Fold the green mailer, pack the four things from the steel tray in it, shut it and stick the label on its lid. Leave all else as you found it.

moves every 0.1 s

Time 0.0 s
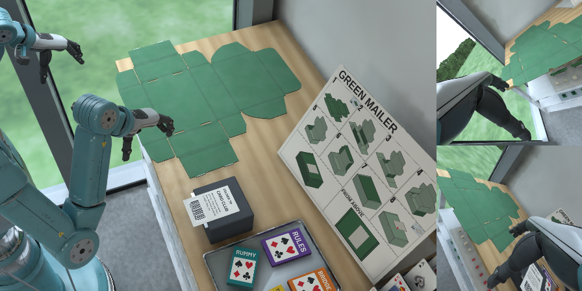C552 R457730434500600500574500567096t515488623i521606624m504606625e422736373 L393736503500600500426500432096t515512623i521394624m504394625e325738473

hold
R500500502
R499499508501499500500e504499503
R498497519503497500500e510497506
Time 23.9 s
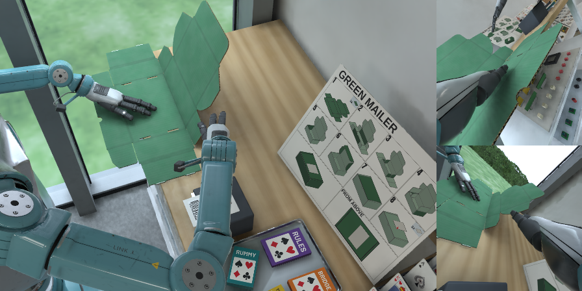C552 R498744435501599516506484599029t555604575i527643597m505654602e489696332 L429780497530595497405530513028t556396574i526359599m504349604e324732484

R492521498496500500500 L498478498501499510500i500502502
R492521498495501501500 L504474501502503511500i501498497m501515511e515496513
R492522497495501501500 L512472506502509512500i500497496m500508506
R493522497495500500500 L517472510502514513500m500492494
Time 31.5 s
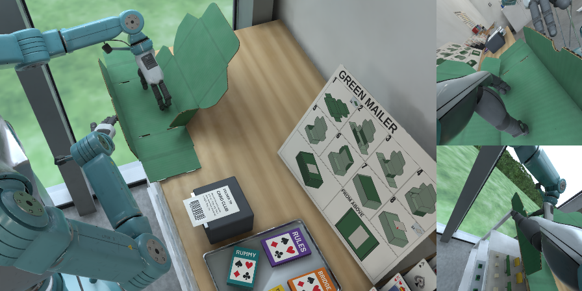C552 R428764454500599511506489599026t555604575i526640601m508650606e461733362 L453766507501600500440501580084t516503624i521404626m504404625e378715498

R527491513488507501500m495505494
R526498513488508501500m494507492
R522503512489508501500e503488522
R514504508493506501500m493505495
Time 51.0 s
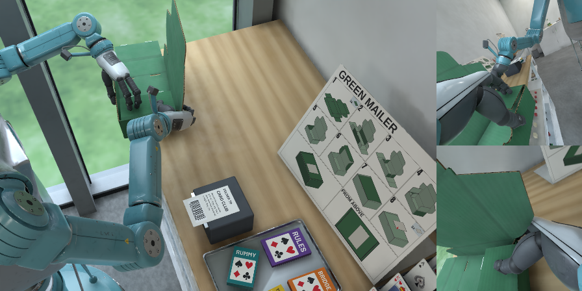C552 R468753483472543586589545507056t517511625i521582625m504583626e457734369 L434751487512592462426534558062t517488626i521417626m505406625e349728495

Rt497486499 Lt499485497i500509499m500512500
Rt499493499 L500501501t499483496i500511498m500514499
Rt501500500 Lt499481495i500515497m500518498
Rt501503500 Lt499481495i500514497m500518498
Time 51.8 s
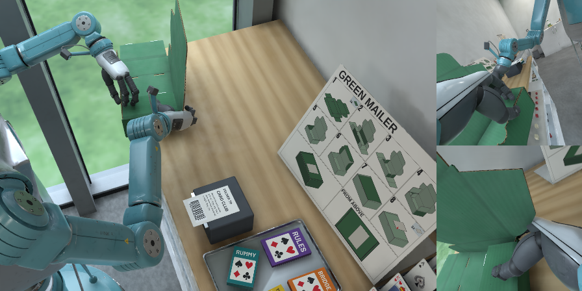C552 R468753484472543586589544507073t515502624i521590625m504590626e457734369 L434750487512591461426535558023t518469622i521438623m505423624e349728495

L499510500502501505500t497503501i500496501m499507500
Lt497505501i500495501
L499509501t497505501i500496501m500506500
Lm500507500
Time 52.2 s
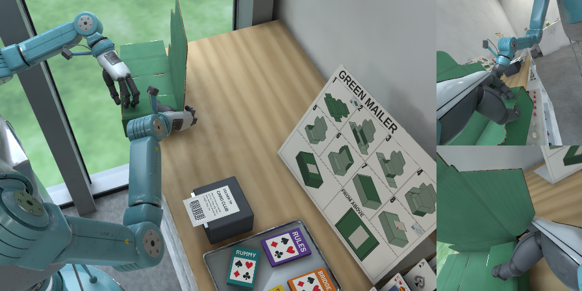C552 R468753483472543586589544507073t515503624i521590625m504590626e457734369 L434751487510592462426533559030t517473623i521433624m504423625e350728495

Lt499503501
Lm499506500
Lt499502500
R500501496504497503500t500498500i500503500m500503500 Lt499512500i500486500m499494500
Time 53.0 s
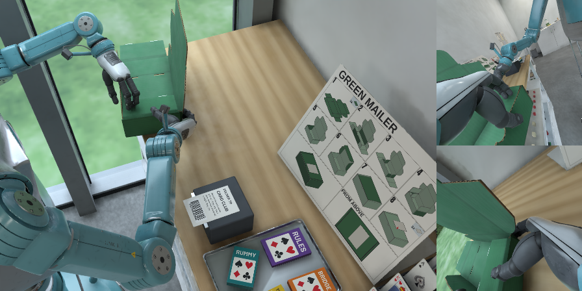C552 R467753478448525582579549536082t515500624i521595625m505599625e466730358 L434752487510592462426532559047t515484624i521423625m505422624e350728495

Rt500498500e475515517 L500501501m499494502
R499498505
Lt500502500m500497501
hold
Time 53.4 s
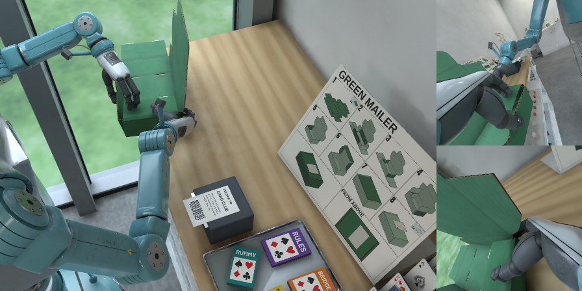C552 R467753480459531586584550522083t515498624i521595625m504596626e460734362 L434752487510592462426533559058t515489624i521417625m504416626e349728495

hold
R499501499501496499500
R501501496502491498500 Lm500501500
R502501495503488498500e523484491
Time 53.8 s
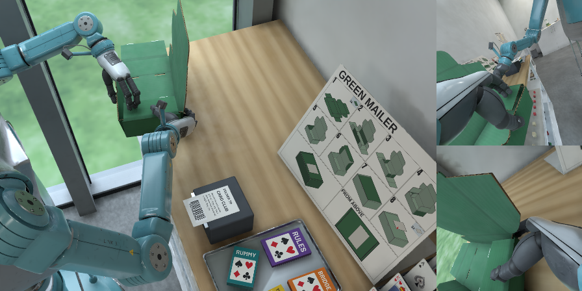C552 R467754480455531584583548527083t515498624i521595625m504596626e462733360 L434752487510592462426533559059t515490624i521417625m504415626e349728495

R502501495504488498500e524482492 L500502499500500501500m500502500
R502501494503488498500m501498499e522482493
R501501494503488498500e520482495 Lm500502499
R501501495503489498500e521479498 L501502500
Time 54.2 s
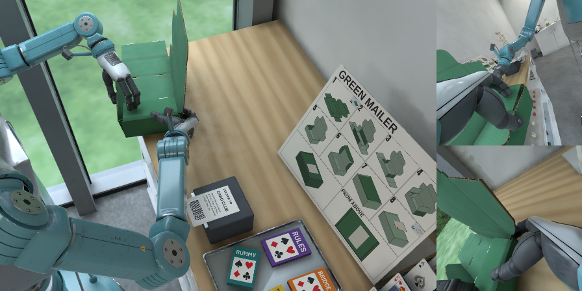C552 R467754477443529577579544542083t515498624i521595625m504596625e472725357 L434752487510592462426532559058t515490624i521417625m504416626e349728495

R501501495504489498500 L501502500501499501500
R501501495503488498500 Lt500499500m500501500
R502501495503489496500m499498501e520472505 L500501499
R501501497503493491500e505492500 Lt499499500
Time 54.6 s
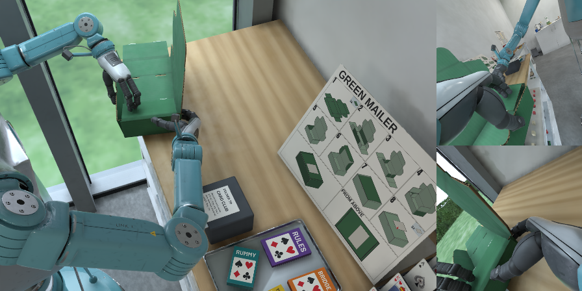C552 R467754475431527567572538558083t515498624i521596625m505596625e481714358 L434752487509592463425531559058t516490624i521417625m504417625e349728495

R498503498503497485500m499498501
R495504499503500482500m500499500
R493504502502506485500m501500500 L500501500t499498500
R492503504502514491500m500501500 Lm500500501
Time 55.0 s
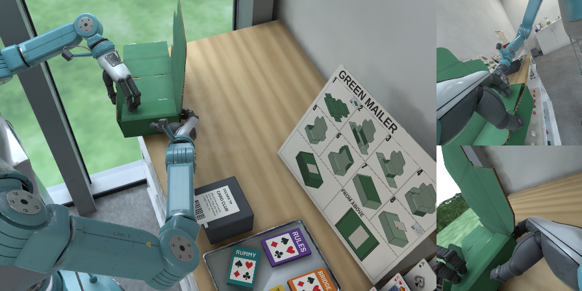C552 R466756475439540568578519559083t515498624i521597625m504594625e474723355 L434752487509592463425531559058t515490624i521417625m504418625e349728495

R493503504503519495500 Lt499499500i500499500m500499501
R497502502502514498500i500498501 L500499501499501500500
L500498503498501499500t499501500i500498500m500498500
R501501501500502500500 L501497503498502499500m500497500
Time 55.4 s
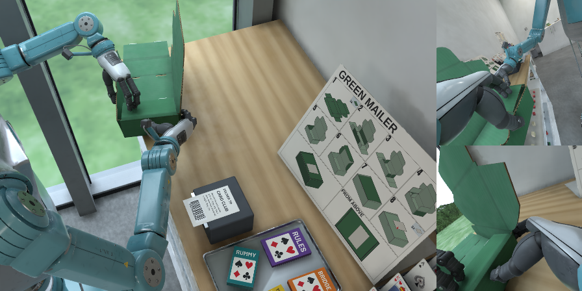C552 R465757476454541579588514545083t515497624i521596626m504595625e458736354 L434752487510592461426533559058t515490624i521416625m504417626e350728495

Rt500501501i500499500 L501498503498502499500
R499500500t500502501 L500498502t499501500
hold
Rt500501500 L500502501501501501500
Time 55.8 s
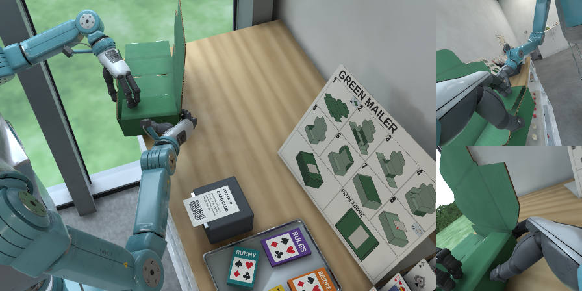C552 R465757476455541579589513544083t515498625i521596626m504595625e457737355 L434751488510591459427535559061t515491624i521415625m504415625e351727496

Rt500504501i500497501m500499500 L501504502503502502500
Rt501508501i500495501m500497500 L501505502504502503500
Rt501509501i500494501 L501504501504502503500t501500500
Rt501509501i500494501m500497500 L500504501
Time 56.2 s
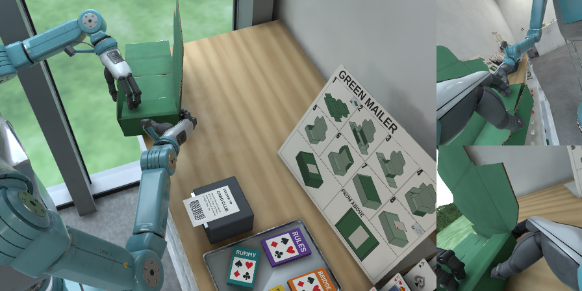C552 R465757476455541579589513544078t515501625i521595626m504594625e457737355 L434752489507593463428530562062t515491624i521415625m504414625e352726497

hold
Rt500503500i500497500 L500501500500500501500
Rt500500499i500499500 Lm499501500
Rt500498500m500501500
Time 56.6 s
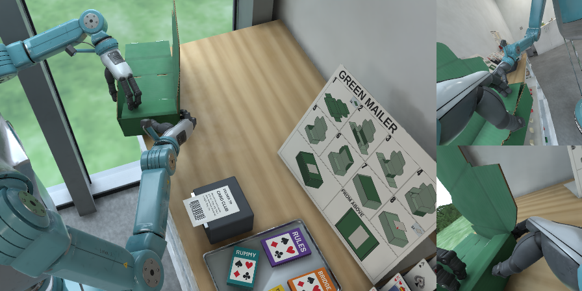C552 R465757476455541579589513544073t515504625i521593626m504592625e457737355 L434753489505593464428528563062t515491624i521415625m504414625e353726497

Rt501498500
Ri500499500m500500499 Lm500501500
hold
R499500500t500499499i500500499
Rt500498499 Lm500501500
Rm500501501
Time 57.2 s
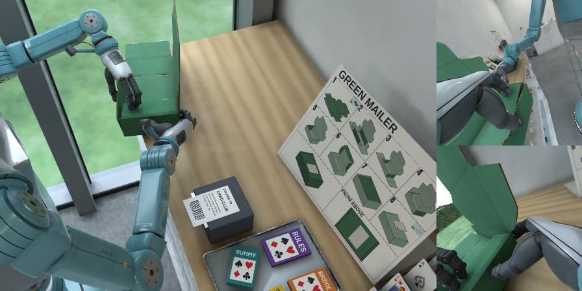C552 R465757476455541579589513544076t515502625i521594625m504592625e457737355 L434753489505593464428528563061t515491624i521415625m504415625e353726497

Lm500501501
Rt500498500i500501500m500502501
Rt500497500i500502500m500502500 L501505500502501503500t500501500i500499500m500500501
L503513501507502510500
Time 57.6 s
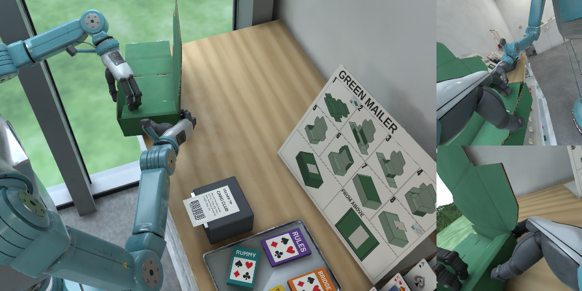C552 R465757476455541579589513544081t515499624i521595625m504594625e457737355 L434754489502594466428525564062t515492624i521415625m504415626e353726497

L505520501510500515500t500502500i500498500m500499500
L505523499510495517500
Ri500499500 L505523497508491516500t499502500i500497500m500498499
L504522496506487515500
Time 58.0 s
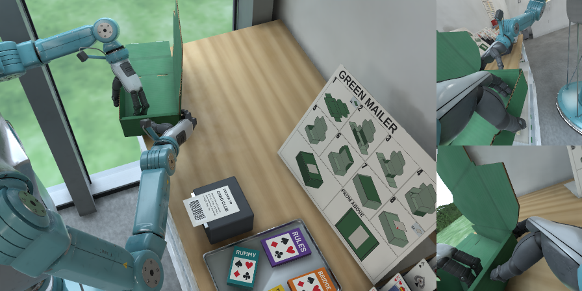C552 R465757476455541579589513544083t514498624i521596625m504595625e457737354 L436763489482595476419499559066t516494624i521414625m504413626e359724497

R501501490501503501500t501499500i500501500m500502500 L503517496504488512500t499501500i500496500
R503503470501511503500 L501510497502493507500m500499500
R504503455500515502500t501505500i500498500m500495500e466518461 Li501496500
R502501452498514499500t500505500i500498500m500495500e467513460 L499505499501500501500t499499500
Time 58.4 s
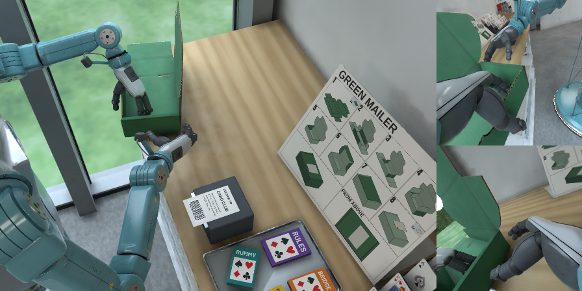C552 R466758462466540585594515530080t515500624i521596625m504594625e449741345 L436765489477594477415492551068t515496624i521413625m505413624e360725497

R498497461494506494500t500505500m500495500e487503467
R491491477487491488500t500505500m500495500 Lt499498500
R487487492482479484500t500505500m500495500 Lm499498502
R485485500481475482500t500505500m500495500 Lt500498500i500496500
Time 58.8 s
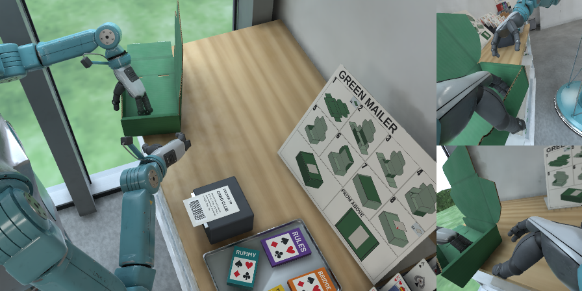C552 R462754454464561570590505542071t515506624i521595625m504588625e455738336 L436765489478595477415492552067t515495624i521413626m505414624e360725497

R484485504481474481500t500505500m500495500 Lm498497502
R486485508481474481500t500502500i500497501m500499500
R489485512482474481500t500512500i500489501m500496500
R492485516485473479500t500502500i500494500m500499500 Li501498499
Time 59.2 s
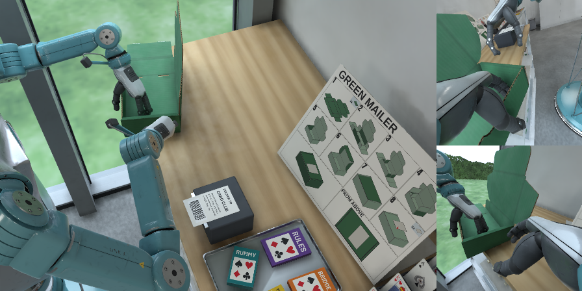C552 R456749456465586537569497573059t515513625i521589626m504584625e471727348 L436765489478595477415493552067t515494624i521411626m505414625e360725497

R494486519488473478500i500492500 Lm498496502
R496487522489473478500t500507499m500496499
R497489525490473478500t500498500m500500499 Lt501499501m498495502
R499491527491473478500m500501500e509467541
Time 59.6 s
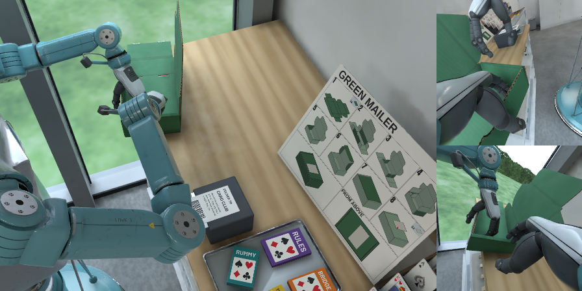C552 R455745465486598512533493594053t515515624i521584626m504582625e479714366 L436765489478595477415493552067t515494625i521411625m504414625e360725497

R502496527493473479500 Li500499500
R505501529495473479500t500497500m500501501 Lm498494501
R505504524498478483500 Lt500499500
R503502513 Li501500501
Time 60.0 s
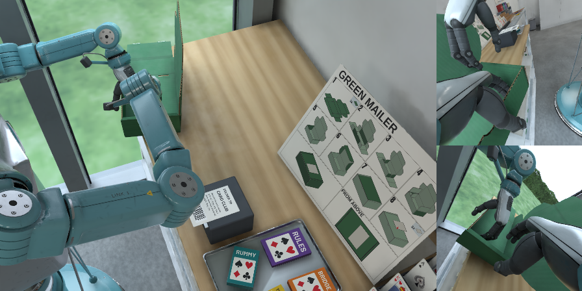C552 R457745475510599505498495600058t515511624i521584626m504584626e479704380 L436765489478595477415493552067t516494625i521411625m504413625e360725497

R502501503500497498500
Lm498494501
Lt499499499
R501507501 Li500501500m499499501
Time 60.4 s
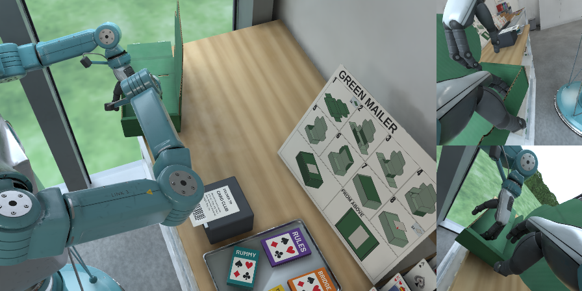C552 R458745475511599505497495600058t515510624i521584626m504584626e479703380 L436765489478595477415493552066t515493624i521411626m504413625e360725497

R501522501 Lt500495500i500504500m500502500
R501533500500499500500t500503500i500497500m500497500
R501533500500498500500t500506500m500498500 Lt500495500i500504500m500504500
R502525500500498499500t500502500i500500499 L499505500t500498500i500501500m499503500
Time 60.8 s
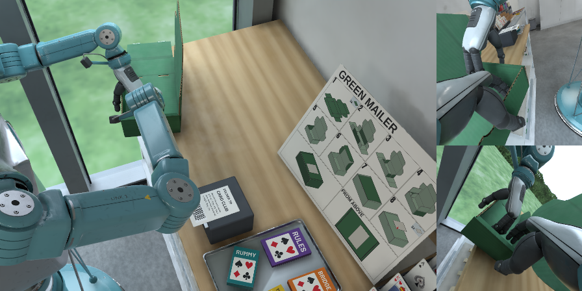C552 R458757475511599505495496600053t515514624i521581626m504582626e477708379 L436765489478595477415493552060t516490624i521416626m505414625e360725497

R501515499501498499500t500504500i500496500m500495500 Lt499499500i500499500
R501509499501497499500t500508500i500491500m500490500 Lt499501500
R501506499500497499500t500511500i500488500m500488500 Lt499501500m499502501
R500506499500497499500t500504500i500495500m500494500 Li500498500
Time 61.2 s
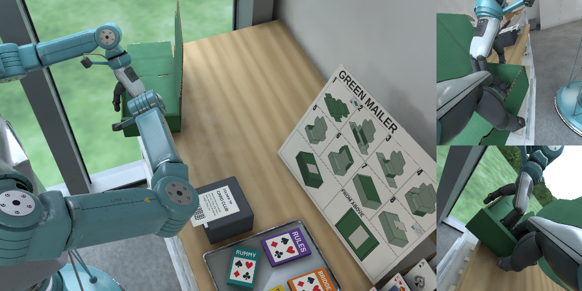C552 R458761475512599506491495599036t515522625i521573626m504572626e476710378 L436765488478595477415492552062t516492624i521416626m505415625e360725497

R500506499500497499500t500503500i500494500m500499500
R500506498500498499500t500503500i500500499
Ri500500499 Lt499500501i500499500
Rt500505500i500501500
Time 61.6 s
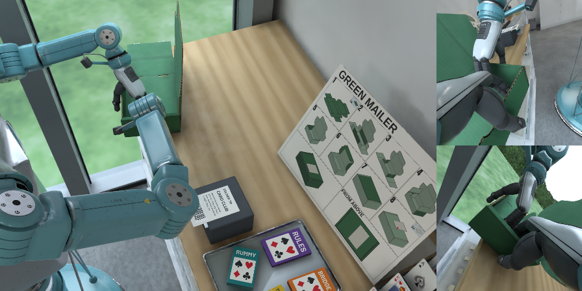C552 R458762474513599507488495599033t515525625i521573625m504573626e476711378 L436765488478595477415493552064t516493624i521414626m505415625e360725497

R501499500t500505500
R501496500t500505500i500501501 Lt500499500
R501495500t500505500
R500495500t500504500 Lt500498500
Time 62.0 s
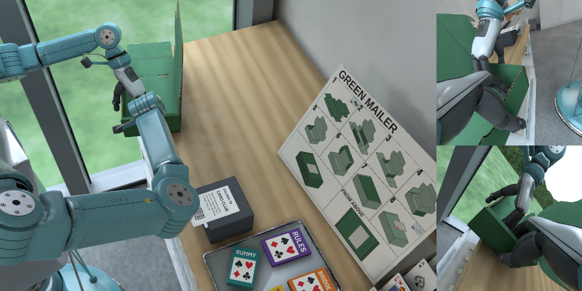C552 R458761474513599507488495599029t515530625i521575626m504574626e476710378 L436765488478595477415493552065t516494625i521414626m505415625e360725497

Rt500504500i500499499m500499499
Rt500504500
Rt500504500
Rt499504500
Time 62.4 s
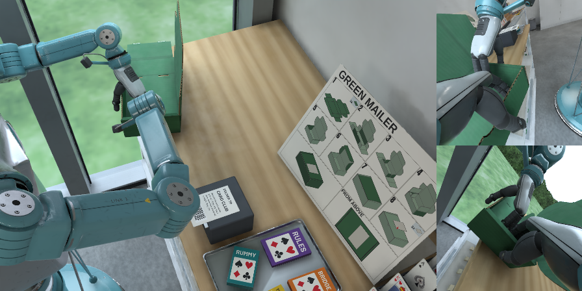C552 R458760474513599507488495599024t516535625i521574625m504574625e476710378 L436765488478595477415493552065t516494625i521414626m505415625e360725497

Rt499504500i500501500
Rt500504500
Rt500504500
Rt500503499i500498500m500498500
Rt502515493i499489498m500494498
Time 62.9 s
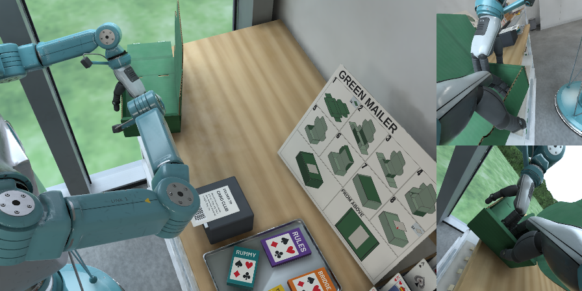C552 R458760474513599507488495599022t515538625i521575625m504574625e476710378 L436765488478595477415493552065t516494625i521414626m505415625e360725497

R501500501t503526487i499482496m500490497
R501499501t504530484i499480495m500488496
hold
hold
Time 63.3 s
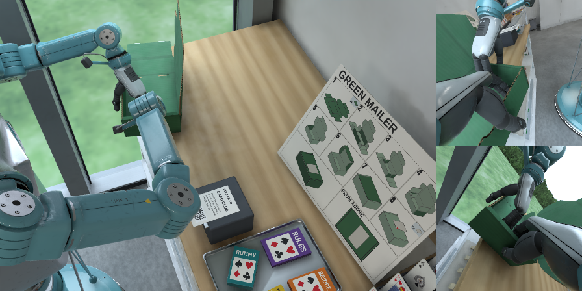C552 R459761473513599506489495599009t515543622i521567624m504567624e477710377 L436765489478595477415493552064t516494625i521414626m504415625e360725497

R499496503t503524488i500488496m501494498
R498495503i500488496
hold
Rt503524488i500487496m500493499
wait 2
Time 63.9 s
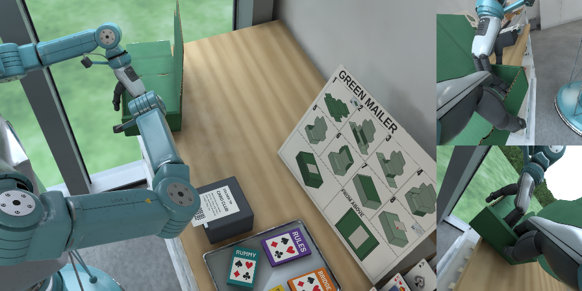C552 R459761473513599506489496599004t515546622i521565624m504565624e477710378 L436765489478595477415493551064t516494625i521414626m504416625e360725497

R498497502t503525487i499486495m500492497 L496490499499500496500t499499500m500500501
R498498502 L495475498498499490500t499501500i500501500m500499501
R499501501 L495466497498498487500t500495500i500503500m500501500
R500503500i499484495m500491497 L495468494498498487500t501488499i500507499m500504499
